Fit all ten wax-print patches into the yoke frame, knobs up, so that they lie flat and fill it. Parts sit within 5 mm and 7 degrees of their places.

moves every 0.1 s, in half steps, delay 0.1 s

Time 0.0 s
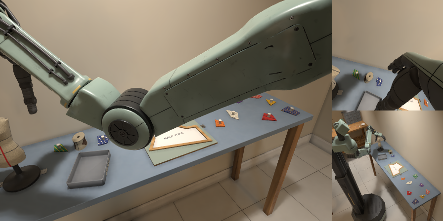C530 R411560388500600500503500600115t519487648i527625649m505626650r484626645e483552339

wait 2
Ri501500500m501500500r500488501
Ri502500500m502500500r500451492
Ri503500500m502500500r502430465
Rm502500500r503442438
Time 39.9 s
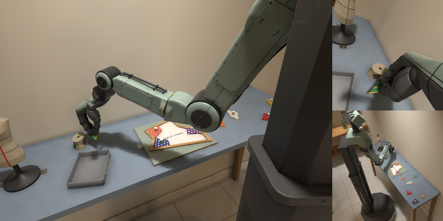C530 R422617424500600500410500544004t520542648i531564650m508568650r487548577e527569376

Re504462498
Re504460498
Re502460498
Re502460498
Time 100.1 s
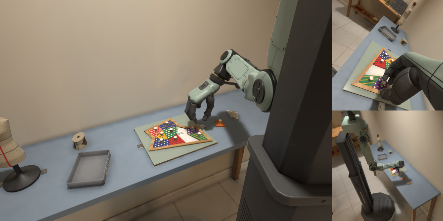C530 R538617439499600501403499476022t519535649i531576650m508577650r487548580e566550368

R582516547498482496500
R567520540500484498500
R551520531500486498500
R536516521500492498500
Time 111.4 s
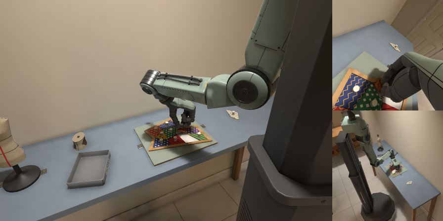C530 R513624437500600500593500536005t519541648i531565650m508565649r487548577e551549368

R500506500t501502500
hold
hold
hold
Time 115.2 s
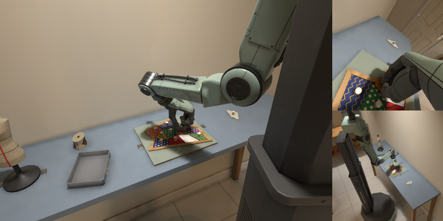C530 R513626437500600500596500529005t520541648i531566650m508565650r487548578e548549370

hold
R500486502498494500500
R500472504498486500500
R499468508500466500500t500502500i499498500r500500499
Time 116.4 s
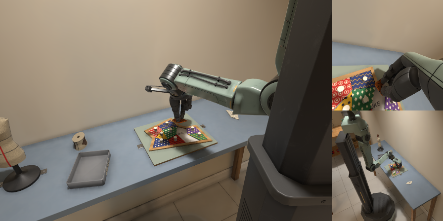C530 R510617443501600500521500598005t519542649i530566650m508565650r487548576e569551352

R491498509500442502500
R491500507502446502500
R494502503502450502500
R496500504500452502500
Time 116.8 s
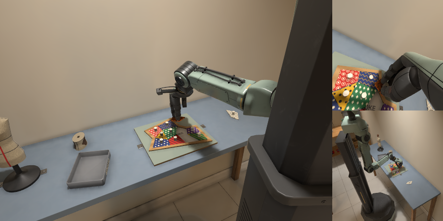C530 R508616445500600500479500598005t519542649i530566650m508565650r487548576e571551348

R498500502500454500500
R500500500500456500500
R500502496500456502500
R502500496500454502500
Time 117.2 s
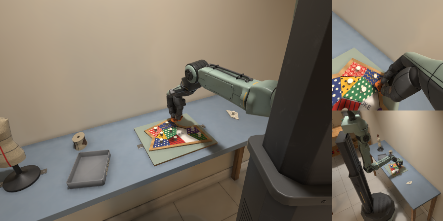C530 R508616444500600500447500585005t519542649i530566650m508565650r487548576e570551347

R505500494500454500500
R507500493500454500500
R507502491500452500500
R507502489500448500500
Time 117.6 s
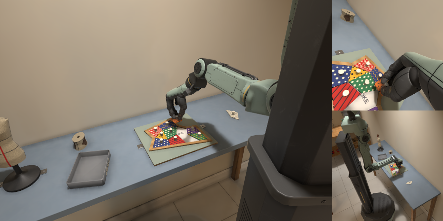C530 R509617443500600500421500561005t519542649i530566650m508565650r487548576e568551349

R507502489500444500500
R509506487498438500500
R511508487498432500500
R511510485500430500500
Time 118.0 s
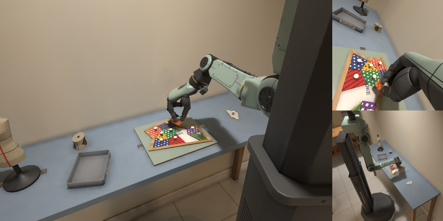C530 R511618440500600500402500518005t519542649i530566650m508565650r487548576e565551357

R511514485500430498500
R511518485498434498500
R509522487498444498500
R507526491498462498500
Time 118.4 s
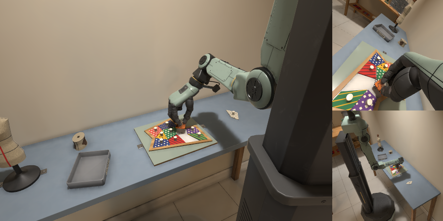C530 R513621437499600501405500470005t519542649i530566650m508565650r487548576e562550368

R504524496498482498500
R502514498
hold
R500502500500500500500
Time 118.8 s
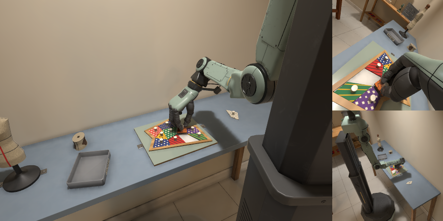C530 R514625436500600500407500463005t519542649i530566650m508565650r487548576e561550371

hold
R500500500
hold
R500504500500496500500
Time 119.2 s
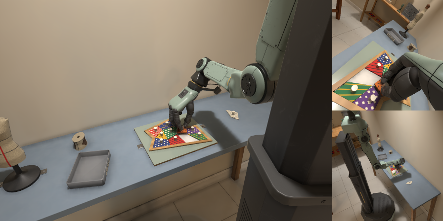C530 R514625436500600500407500463005t519542649i530566650m508565650r487548576e561550371

R498508500500494500500
R498508500500496500500
R500510500t499502499m500499500
R500508504t500501500i500499500
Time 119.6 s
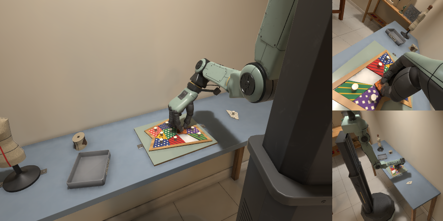C530 R514627436500600500408500460005t519541649i530566650m508565650r487548576e561550372

R500504504t500499500i500501500m500501500
R500502504
R500502502t500499500i500502500
Rt500499500m500501500
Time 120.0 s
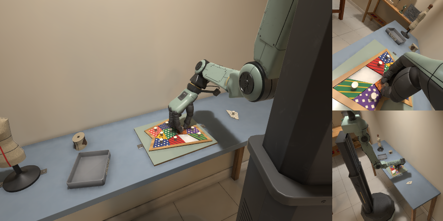C530 R514628437500600500408500460007t519540649i531567650m508566650r487548576e561550373

Rt500497500i500504500m500503500
R500498500t500494500i500509500m500508500r500500501
Rt501496500i500511500m500508500r500500502
R500498500t501499500i500506500r500500503
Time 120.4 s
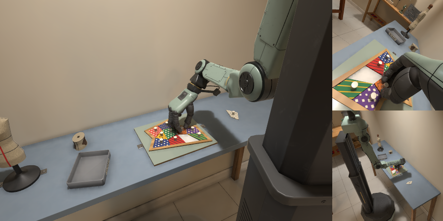C530 R514627437500600500408500460019t519535649i530575650m508573650r487548577e561550373

Rt500502500i500501500
Rt500502500i500498500
hold
R500498500t500499500i500500499m500501500
R500484500i500501500m500502500
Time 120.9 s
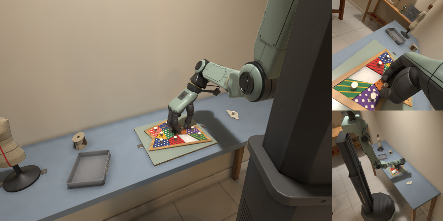C530 R514627437500600500408500460019t520537649i530575650m508575650r487548579e561550373

R502470500
R517462508500502500500t500499500
R539460517500504500500
R566468530498508500500
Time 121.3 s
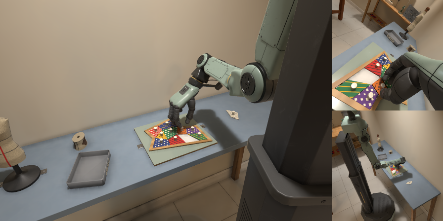C530 R518619439500600501408500461022t519536649i530576650m508577650r487548579e562550372

R587480540498510500500
R598490545500510500500
R602498547500512498500
R604500547500512498500
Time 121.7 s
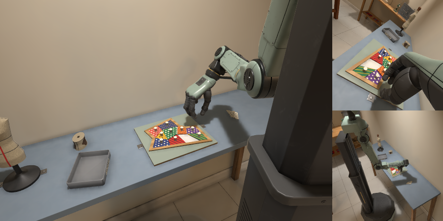C530 R538616448499600500405499469022t519536649i530576650m508577650r487548579e565549377

R604500549500512498500
R604502547500512498500
R604504547498512498500
R596510545500510496500
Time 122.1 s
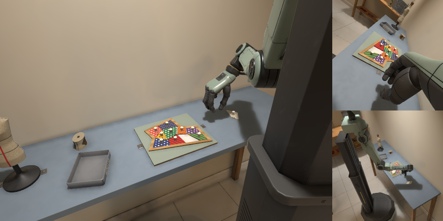C530 R561617458499600500402499478022t519535649i530576650m508577650r487548579e572546388

R587516540500508496500
R570520530500508498500
R554520525500506498500
R537518517500504498500
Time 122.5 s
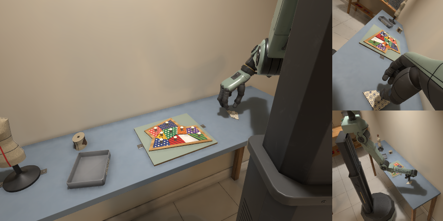C530 R577621466499600500401499484022t519535649i530576650m508577650r487548579e580541398

R525512512
R512506505
hold
R500498500
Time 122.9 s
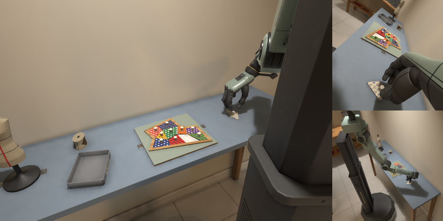C530 R580623467500600499401500485022t519535649i530576650m508577650r487548579e582539401

hold
R500502500
R500512500
R500522502t500502500i500498500m500498500
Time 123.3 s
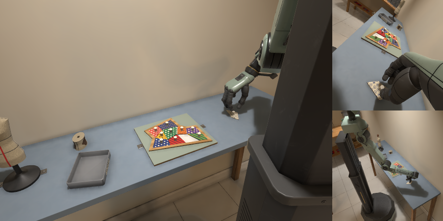C530 R580623467500600500401500485022t519535649i530576650m508577650r487548579e582539401

R500526502t500503499
R500526500t500502500
R500520500t500504500i500496500m500496500
R500510500t500504500i500494500m500494500
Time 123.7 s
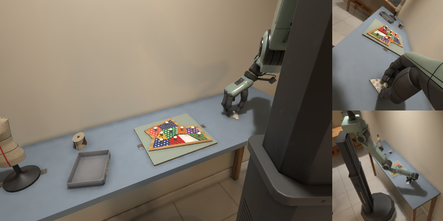C530 R580629468500600500401500485017t519538649i531574650m508574650r487548579e583537404

R500504500t500505500i500494500m500494500
Rt500504500i500494500m500494500
Rt500504500i500494500m500494500
Rt500499500i500494500m500494500
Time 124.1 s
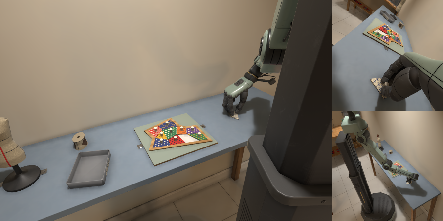C530 R580629468500600500401500485005t520543649i531567651m508567651r487548579e583537404

Rt500502499i500498499m500499499
Rr500500498
R500498500500502500500
R498482500500504500500
